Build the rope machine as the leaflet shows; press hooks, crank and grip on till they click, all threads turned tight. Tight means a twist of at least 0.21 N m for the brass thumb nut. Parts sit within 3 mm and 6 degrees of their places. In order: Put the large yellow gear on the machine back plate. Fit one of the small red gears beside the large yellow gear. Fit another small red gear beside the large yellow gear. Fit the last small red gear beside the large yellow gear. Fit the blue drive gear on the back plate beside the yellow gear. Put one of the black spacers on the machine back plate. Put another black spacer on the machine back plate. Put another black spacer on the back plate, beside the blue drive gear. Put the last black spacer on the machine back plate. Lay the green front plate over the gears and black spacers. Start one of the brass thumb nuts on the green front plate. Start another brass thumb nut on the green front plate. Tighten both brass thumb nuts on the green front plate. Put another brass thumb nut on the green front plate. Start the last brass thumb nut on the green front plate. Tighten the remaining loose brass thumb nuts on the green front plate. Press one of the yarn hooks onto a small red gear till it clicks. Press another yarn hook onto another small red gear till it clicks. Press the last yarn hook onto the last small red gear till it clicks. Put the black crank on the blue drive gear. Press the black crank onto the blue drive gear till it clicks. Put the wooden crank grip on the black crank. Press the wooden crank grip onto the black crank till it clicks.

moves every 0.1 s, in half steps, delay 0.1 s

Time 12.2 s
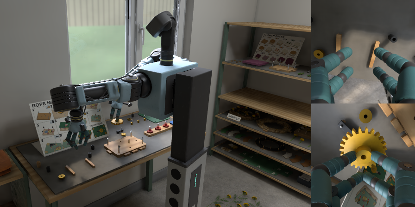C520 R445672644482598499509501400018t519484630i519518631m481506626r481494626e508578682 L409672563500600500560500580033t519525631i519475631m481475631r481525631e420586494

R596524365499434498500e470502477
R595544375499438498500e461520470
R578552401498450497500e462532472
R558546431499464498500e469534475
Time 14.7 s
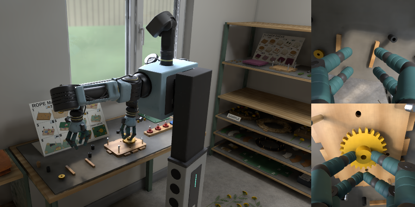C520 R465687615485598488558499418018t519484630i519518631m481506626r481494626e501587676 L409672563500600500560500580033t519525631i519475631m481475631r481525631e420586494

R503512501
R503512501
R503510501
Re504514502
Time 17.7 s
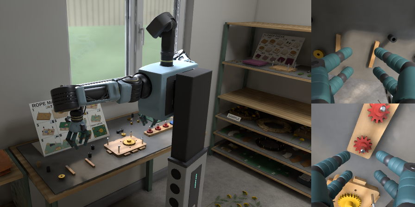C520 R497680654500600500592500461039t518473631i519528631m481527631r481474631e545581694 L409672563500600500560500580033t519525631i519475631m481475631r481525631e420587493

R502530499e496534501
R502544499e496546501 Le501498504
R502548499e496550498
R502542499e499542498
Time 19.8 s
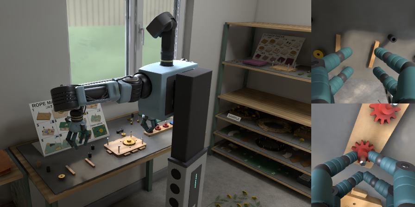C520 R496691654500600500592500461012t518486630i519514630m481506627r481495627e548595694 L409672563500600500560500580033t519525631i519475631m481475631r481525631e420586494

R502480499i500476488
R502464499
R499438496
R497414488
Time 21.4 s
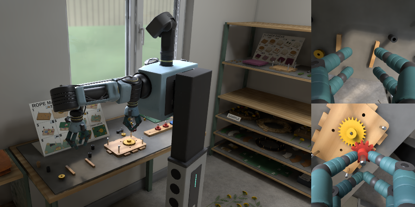C520 R472670603501600501598499482012t518486630i519514630m481505627r481495627e496595670 L409672563500600500560500580033t519525631i519475631m481475631r481525631e420586494

R496590486
R502566496
R502536499
R503516501
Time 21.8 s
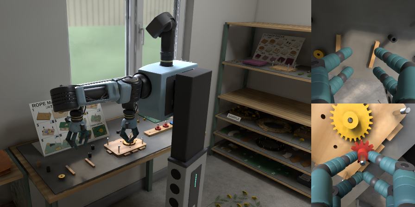C520 R470684600501600500599499483012t518486630i519514630m481505627r481495627e495602667 L409672563500600500560500580033t519525631i519475631m481475631r481525631e420586494

hold
hold
hold
R503502501500496500500
R504504499500492500500
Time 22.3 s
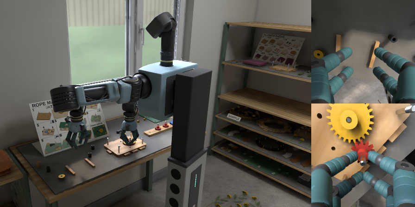C520 R470685600500600500599500483012t518486630i519514630m481505627r481495627e495603667 L409672563500600500560500580033t519525631i519475631m481475631r481525631e420586494

R504506499500490500500
R504508499
R503510501
R503512501
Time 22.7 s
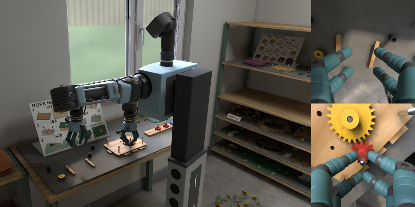C520 R471687600500600500599500488012t518486630i519514630m481505627r481495627e495603666 L409672563500600500560500580033t519525631i519475631m481475631r481525631e420586494

R503512501
R503512501
R503512501
R503512501
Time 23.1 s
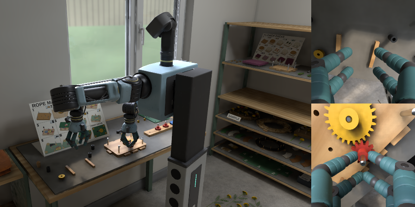C520 R471689600500600500599500488012t518486630i519514630m481505627r481495627e495605666 L409672563500600500560500580033t519525631i519475631m481475631r481525631e420586494

R503510501
hold
hold
hold
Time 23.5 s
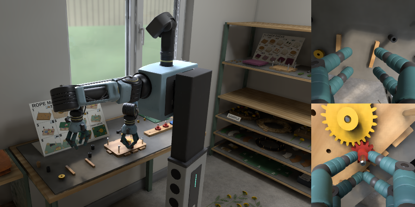C520 R471691600500600500599500488012t518486630i519514630m481505627r481495627e495605665 L409672563500600500560500580033t519525631i519475631m481475631r481525631e420586494

R503500501t500512496i500482492m500489495r500511495
R503502501t500504499i500494498m500496499r500504499
R503500501t500499500i500501500m500501500r500499500
R503498501t500497500i500503500m500503500r500497500
R503486501t500495500i500505500m500505500r500495500
R504470502t500491500i500509500m500512502r500488502
R505444511500506500500t500493500m500513502r500487502
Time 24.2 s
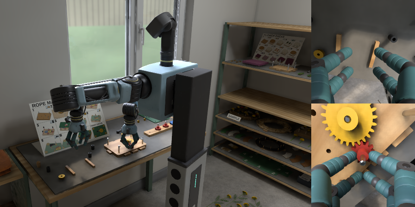C520 R471689600500600500599500488020t518481630i519518631m481510628r481491628e495604666 L409672563500600500560500580033t519525631i519475631m481475631r481525631e420586494

R507426529500514500500t500496500i500505500m500511502r500488502
R514426561500530500500m500507502r500492502
R521440594500544500500m500505501e566456579
R529464620500558500500t500500501m500503501e593464590
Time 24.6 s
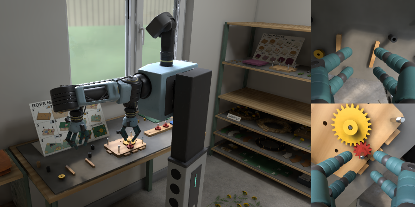C520 R472678606500600500597500476032t518476630i519524631m481522630r481478630e502597675 L409672563500600500560500580033t519525631i519475631m481475631r481525631e420586494

R536488634500564500500e609472586
R544504639500568500500
R551512636499570498500
R561514632501570497500
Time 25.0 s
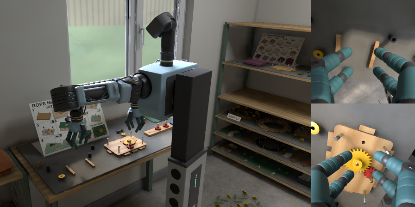C520 R478675629499600499581500442032t518476631i519524631m481524631r481477631e523593690 L409672563500600500560500580033t519525631i519475631m481475631r481525631e420586493

R570514629502570499500
R583514625502570499500e651486522
R591514620502570499500
R593514611502566499500
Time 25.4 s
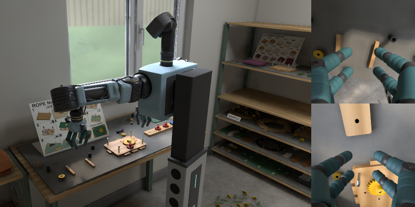C520 R490678652499600499550499413032t518476631i519524631m481524631r481477631e550591694 L409672563500600500560500580033t519525631i519475631m481475631r481525631e420586493

R590514601502562499500
R575512578502548499500
R554508553502534499500
R530506528502518499500
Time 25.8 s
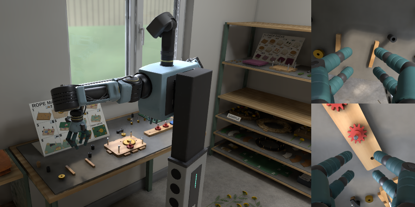C520 R505680668499600499517499402032t518476631i519524631m481524631r481477631e572591690 L409672563500600500560500580033t519525631i519475631m481475631r481525631e420586494

hold
hold
hold
R502498499502500499500
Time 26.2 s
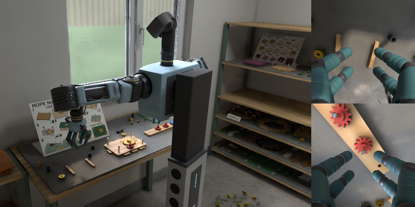C520 R507681671499600500512500401032t518476631i519524631m481524631r481477631e573591690 L409672563500600500560500580033t519525631i519475631m481475631r481525631e420586494

hold
hold
R499514498
R498530497
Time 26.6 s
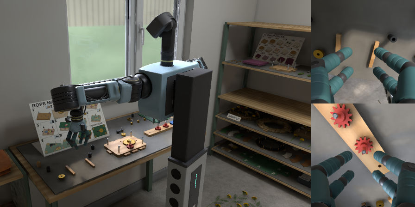C520 R507681671500600500512500401032t518476631i519524631m481524631r481477631e573591690 L409672563500600500560500580033t519525631i519475631m481475631r481525631e420586494

R498544497
R501548497
R502540499
R502528499
